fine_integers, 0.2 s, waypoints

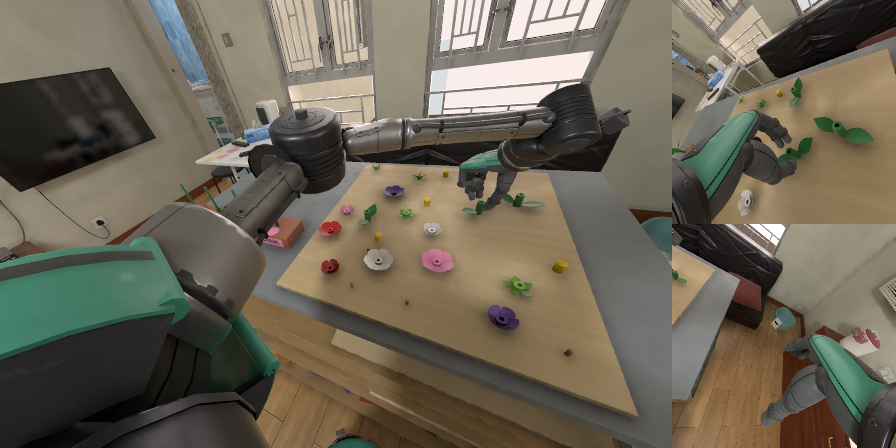R 482 -323 1134, 0 0 -100, 100 0 0, 96, tips 15 -12 123, 21 106 124, 4 106 125, -13 107 122, -28 104 102. L 651 157 900, 2 3 -100, -60 -80 -4, 26, tips 15 -27 124, 24 -67 125, 7 -68 125, -10 -41 66, -21 -39 59. Base. Head 45 30. Camera 166 64 1215, 48 61 -62, 69 -71 -16
48215,-32276,113400,-22207,-22210,5,9600,1494,-1202,12307,2111,10563,12425,394,10632,12533,-1255,10667,12163,-2814,10435,10223,65106,15656,89999,-29475,9882,-196,2581,1512,-2671,12445,2355,-6749,12545,657,-6754,12525,-965,-4070,6613,-2122,-3907,5913,0,0,0,7839,5181

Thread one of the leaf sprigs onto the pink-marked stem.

48213,-32280,113402,-22203,-22215,1,9600,1492,-1200,12307,2112,10562,12425,393,10631,12533,-1256,10666,12164,-2815,10434,10224,65138,15649,89262,-29474,9880,-203,2554,1525,-2651,12448,2356,-6775,12544,679,-6696,12541,-968,-4078,6629,-2106,-3905,5897,-2,-3,-2,7833,5181
